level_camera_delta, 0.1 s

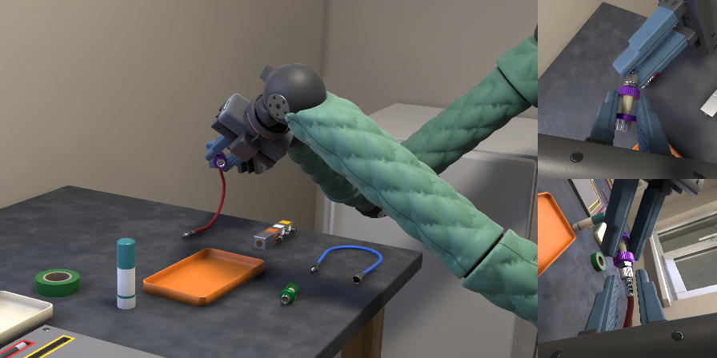R -72 341 1413, -58 10 -81, -17 -99 -1, 20. L -63 337 1370, -52 61 60, 81 57 12, 20. Camera 1352, 1 26 97, 100 -4 0

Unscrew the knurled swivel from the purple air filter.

R499501500509499442500 L500500500500500500480
